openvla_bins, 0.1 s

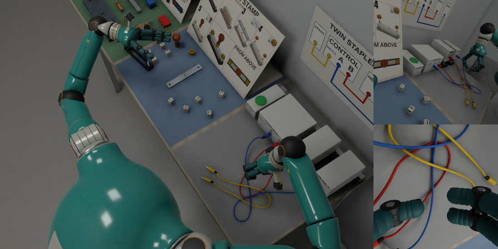R 230 161 1274, -24 40 88, -96 6 -29, 22, tips 0 -20 130, 12 19 131, -12 19 130. L -97 -271 1355, 92 34 -17, -35 59 -73, 126, tips 0 75 145, 12 -74 147, -12 -74 147. Base. Camera 1310, -7 -47 -88

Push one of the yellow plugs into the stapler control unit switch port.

114 124 133 126 123 104 44 128 128 128 128 128 128 128 128 128 128 128 128 128 128 128 255 128 128 128 128 128 128 128 128 128 128 128 128
